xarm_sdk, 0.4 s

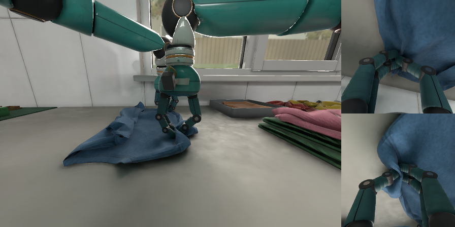R 439 -17 797, 0 1 -100, 25 97 1, 0, tips 0 -5 141, 12 8 144, -12 8 144. L 678 16 799, 23 -5 -97, -24 97 -10, 0, tips 0 3 140, 12 -8 144, -12 -1 142. Base. Head 0 15. Camera 183 0 911, 97 0 -26, 0 -100 0
right.set_servo_cartesian([438.6, -17.5, 797.5, 179.7, -0.3, 165.2])
right.set_gripper_position(0)
right.move_thumb(0.0, -5.5, 140.9)
right.move_index(11.5, 8.2, 144.2)
right.move_middle(-11.5, 8.5, 143.9)
left.set_servo_cartesian([678.1, 16.4, 799.4, -173.9, 12.1, -165.0])
left.set_gripper_position(0)
left.move_thumb(0.0, 3.2, 140.4)
left.move_index(11.5, -7.9, 144.2)
left.move_middle(-11.5, -1.1, 141.8)
base.move(0.0, 0.0, 0.0)
head.move(0.0, 15.0)

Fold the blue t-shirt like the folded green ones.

right.set_servo_cartesian([439.0, -16.9, 801.2, 179.9, -0.3, 165.2])
right.move_thumb(0.0, 10.5, 133.0)
right.move_index(11.5, -6.9, 137.3)
right.move_middle(-11.5, -6.5, 137.3)
left.set_servo_cartesian([678.0, 16.7, 801.5, -173.4, 12.0, -165.1])
left.move_thumb(0.0, -11.8, 132.5)
left.move_index(11.5, 10.0, 136.9)
left.move_middle(-11.5, 8.4, 137.5)
base.move(0.0, -0.2, 0.0)
head.move(0.1, 15.0)
